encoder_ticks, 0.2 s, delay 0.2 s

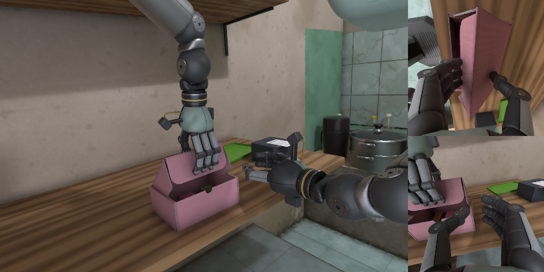R joints -26 2 -62 89 83 21 105, 323 -77 113, 95 -32 -4, -32 -94 -6, 22, tips 0 -21 145, 23 19 146, 0 19 146, -23 19 147. L joints 96 7 -121 106 -59 -11 -7, 447 3 133, 14 -3 -99, 96 -23 14, 51, tips 0 35 145, 23 -33 147, 0 -33 147, -23 -33 146. Torso joints 893. Base. Camera 31 426 332, 65 -73 -22, -76 -65 -9
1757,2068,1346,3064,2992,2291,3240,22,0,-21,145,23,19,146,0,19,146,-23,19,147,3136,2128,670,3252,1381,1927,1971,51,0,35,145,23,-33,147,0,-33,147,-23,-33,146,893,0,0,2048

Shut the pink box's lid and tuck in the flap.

1757,2068,1346,3064,2992,2291,3240,22,0,-21,145,23,18,147,0,19,146,-23,19,147,3136,2128,670,3251,1381,1928,1971,33,0,29,144,23,-30,147,0,-29,146,-23,-30,146,893,0,0,2048
